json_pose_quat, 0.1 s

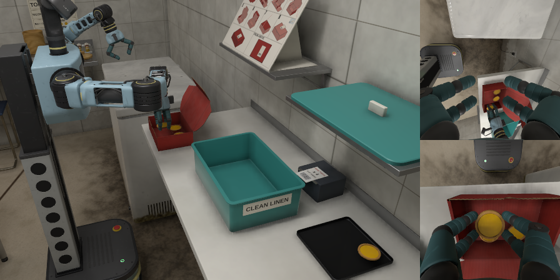R 406 -86 935, 0 0 -100, 2 100 0, 38, tips 19 -27 130, 19 27 130, -19 28 130, -19 -28 131. L 318 305 1132, 31 -14 -94, 95 4 31, 41, tips 19 28 113, 19 -29 113, -19 -29 113, -19 28 113. Base. Camera 159 -1431 1602, 28 83 -48, 94 -33 -1
{"right": {"position": [0.406, -0.086, 0.935], "rotation": [0.000, -0.009, -1.000, -0.001], "gripper": 0.038, "thumb": [0.019, -0.027, 0.130], "index": [0.019, 0.027, 0.130], "middle": [-0.019, 0.028, 0.130], "ring": [-0.019, -0.028, 0.131]}, "left": {"position": [0.318, 0.305, 1.132], "rotation": [0.161, 0.691, 0.702, 0.061], "gripper": 0.041, "thumb": [0.019, 0.028, 0.113], "index": [0.019, -0.029, 0.113], "middle": [-0.019, -0.029, 0.113], "ring": [-0.019, 0.028, 0.113]}, "base": [0.000, 0.000, 0.000]}

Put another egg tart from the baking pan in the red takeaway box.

{"right": {"position": [0.406, -0.086, 0.897], "gripper": 0.024, "thumb": [0.019, -0.025, 0.130], "index": [0.019, 0.023, 0.130], "middle": [-0.019, 0.024, 0.130], "ring": [-0.019, -0.024, 0.130]}, "left": {"rotation": [0.160, 0.691, 0.702, 0.061], "index": [0.019, -0.028, 0.112], "ring": [-0.019, 0.029, 0.113]}}
